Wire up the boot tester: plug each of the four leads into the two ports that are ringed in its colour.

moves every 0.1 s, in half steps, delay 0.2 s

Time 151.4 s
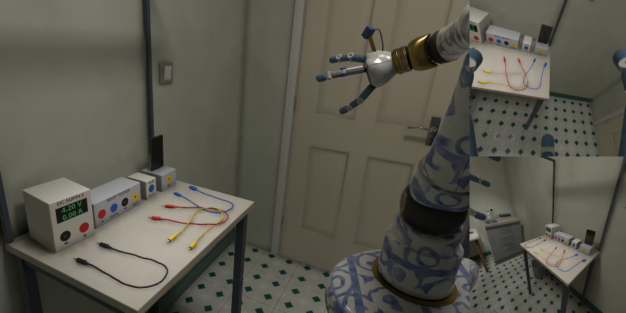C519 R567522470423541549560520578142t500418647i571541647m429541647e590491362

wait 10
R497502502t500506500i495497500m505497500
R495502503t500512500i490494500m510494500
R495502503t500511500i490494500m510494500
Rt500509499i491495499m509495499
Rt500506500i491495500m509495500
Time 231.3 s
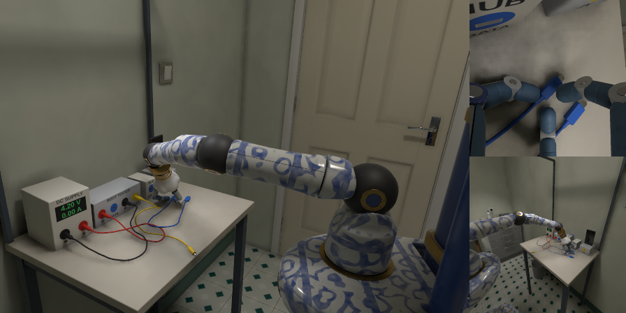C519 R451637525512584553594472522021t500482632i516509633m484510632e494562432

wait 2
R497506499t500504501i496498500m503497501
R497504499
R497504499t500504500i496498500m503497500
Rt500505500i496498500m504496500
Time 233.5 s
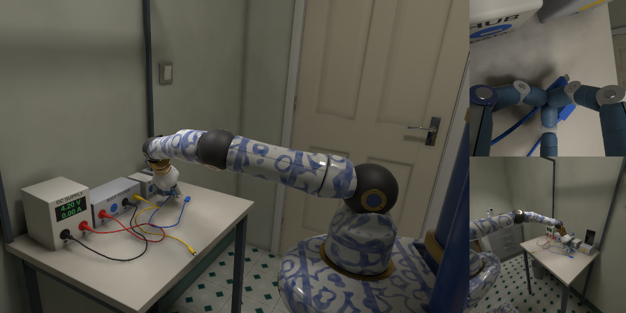C519 R451632525512584553594473522003t500491633i507504632m491507633e495558432

R499478498
R493458490503494501500
R477454469511480499500
R459460447519466497500
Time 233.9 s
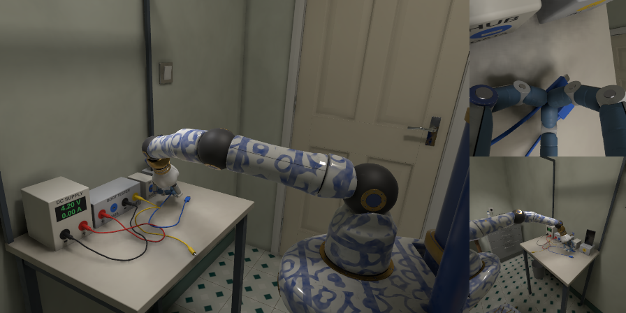C519 R451628525512584554594473523003t500491633i507504632m491507633e495555430

R458474439524456499500
R463486440525450501500
R471492443524450503500
R476494445521448505500
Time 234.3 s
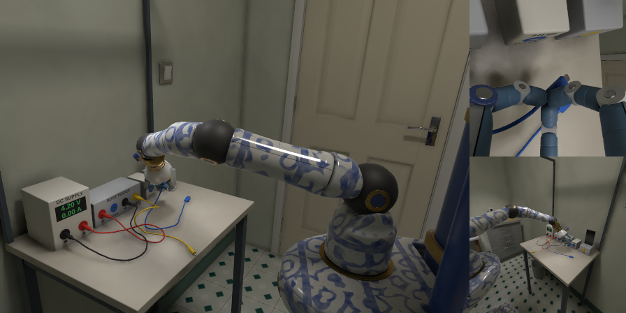C519 R442621515496575566584468543003t500491633i507504632m491507633e494547411

R481498445513446504500
R484500446505444502500t500506495i495498497m507492493
R483502444496444497500t500507495i494497497m508492492
R479500441490444494500t500508494i493497496m509491491
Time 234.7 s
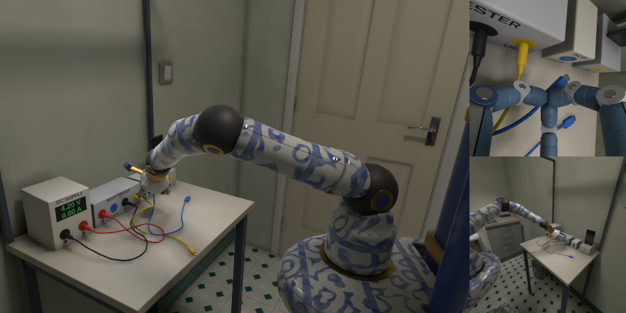C519 R437621502467567567563463568003t500491633i507504632m491507633e499532407

R475502441486446489500
R471504443483450484500t500508495i491495493m510493492
R463510449485456483500
R459518458487466484500
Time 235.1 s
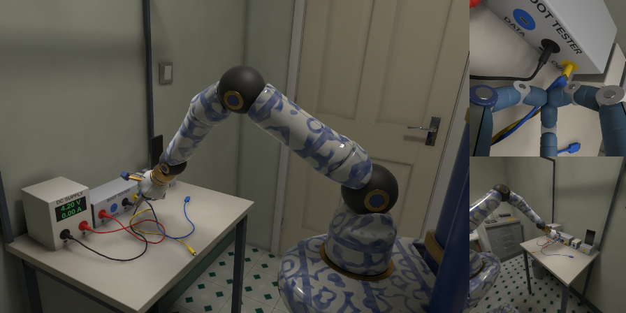C519 R431622489449573545528465589003t500491633i507504632m491507633e509519426

R461526480491480491500
R469528500494492496500
R483518506
Rt500506496i494496495m507494494
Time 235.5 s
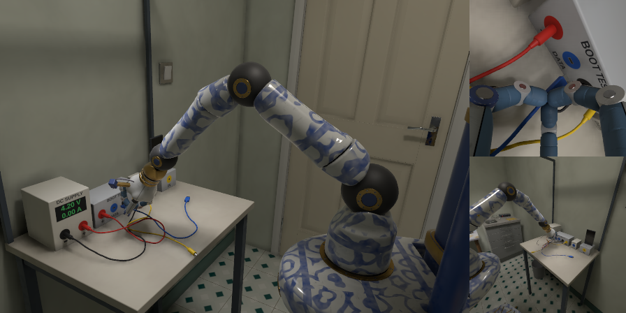C519 R424626481448581529506469595003t500491633i507504632m491507633e510522434

hold
R501500502
hold
hold
